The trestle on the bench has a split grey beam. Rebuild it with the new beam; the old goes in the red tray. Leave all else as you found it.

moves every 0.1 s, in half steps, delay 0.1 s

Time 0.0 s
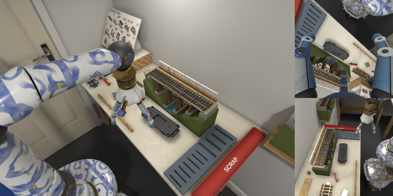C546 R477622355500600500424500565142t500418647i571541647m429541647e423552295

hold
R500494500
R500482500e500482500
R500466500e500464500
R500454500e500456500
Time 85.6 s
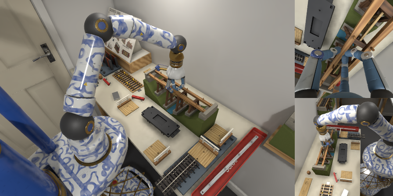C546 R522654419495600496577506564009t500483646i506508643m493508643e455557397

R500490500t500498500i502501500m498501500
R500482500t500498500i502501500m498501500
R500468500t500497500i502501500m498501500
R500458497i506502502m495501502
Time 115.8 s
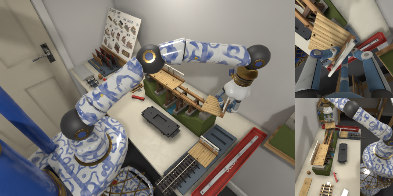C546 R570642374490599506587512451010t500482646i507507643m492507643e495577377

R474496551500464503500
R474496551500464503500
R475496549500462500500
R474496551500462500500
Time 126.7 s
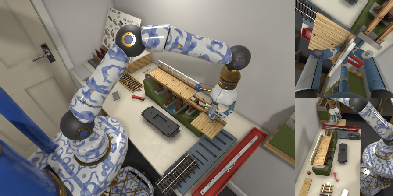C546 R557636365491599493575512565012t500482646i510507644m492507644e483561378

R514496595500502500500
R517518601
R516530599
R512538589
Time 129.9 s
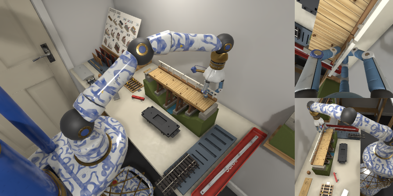C546 R561650402490599492577513562013t500481646i510508643m491508643e488579390

R499478499503500497500t500494501i512505503m487505503
R499460499503500494500i506503501m494503501
R499438499506500492500t500499500i502501500m498501500
R497424497507502490500t500498500i502501500m498501500
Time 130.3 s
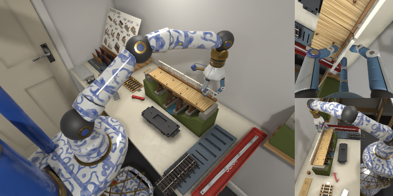C546 R561644402493600494578509562035t500475647i522513647m478513647e485573389

R490438487506506494500t500492500i506504500m493504500
R485466476501512499500t500487500i511506500m489506500
R479488462499522499500t500484500i514508500m486508500
R470500449499530499500t500487500i512507500m488507500e465468501
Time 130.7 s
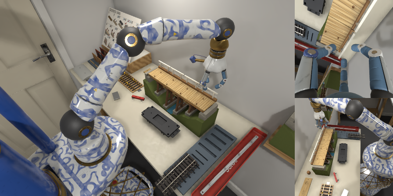C546 R559633398497600497582504557054t500464647i530517647m470517647e479564387

R463508439500534500500e463468500
R463514439499536499500
R461518437499536499500
R461522437499536499500
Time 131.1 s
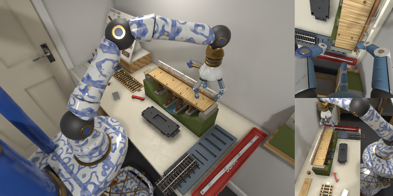C546 R551635385498600498594503533075t500454647i539523647m461523647e471557386

R463524436499536499500
R464524437499536499500
R461524437499536499500e482488496
R461526437499536499500e484490498
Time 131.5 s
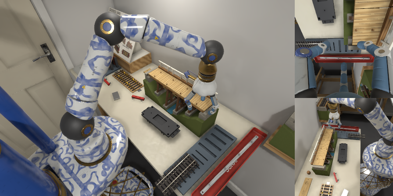C546 R544640372499600498600501509075t500454647i539523647m461523647e467553384

R464526437499536499500e489490494
R463528436499536499500e493492493
R461530437499536499500e496494493
R463530439499536499500e499494493
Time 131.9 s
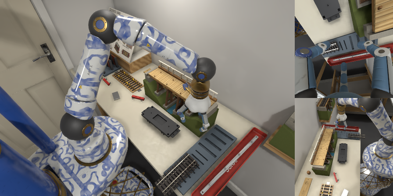C546 R534647356500600498598500478075t500454647i539523647m461523647e464550382

R464530437499536499500e504498493
R461534437500536497500e507500493
R461536437500536497500
R463540436499536499500
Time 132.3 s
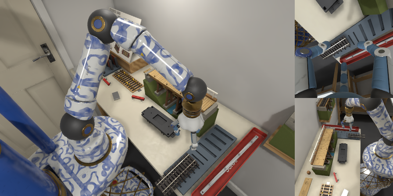C546 R526654343501600498588498452075t500454647i539523647m461523647e466550380

R464546437499534499500
R464552440499534499500
R467558446499532499500
R472560454499526499500
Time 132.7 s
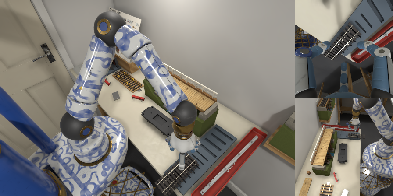C546 R518665329502600497572497430075t500454647i539523647m461523647e474553376

R483550472499516499500e537522486
R493532487e524518496
R497516497
R500504500500500500500
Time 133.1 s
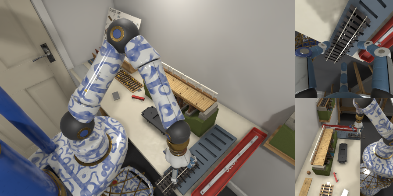C546 R515675324502600497564496424075t500454647i539523647m461523647e479556374

hold
hold
R500510503501500499500
R500522503
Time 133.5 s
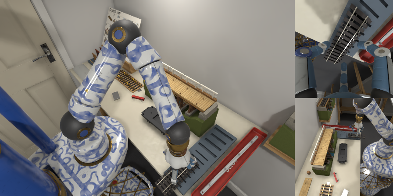C546 R515675324502600497564496423075t500454647i539523647m461523647e480556373

R500532500
R500536500501500501500
R500532500
R500522500
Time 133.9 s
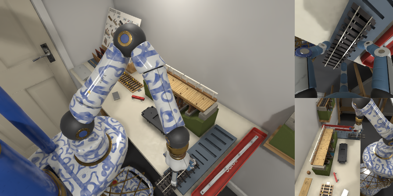C546 R515683324502600498564497423075t500454647i539523647m461523647e485560372

R500510500
hold
Rt500506500i495497500m505497500
Rt500512500i490494500m510494500
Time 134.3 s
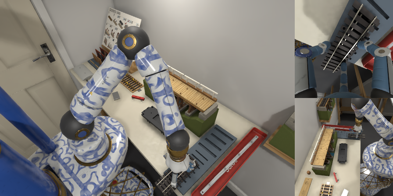C546 R515684324502600498564497423074t500455647i539522646m461523646e486561371

Rt500512500i490494500
Rt500513500i490494500m510494500
Rt500506500i490494500m510494500
Rt500503499i499499500m502498500
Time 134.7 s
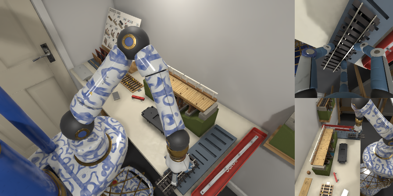C546 R515684324502600498564497423052t500466648i529518647m471517647e486561371

Rt500506497i496497498m505497498
Rt500510496i491494496m509494496
Rt500511496i490493496m510493496
Rt500511497
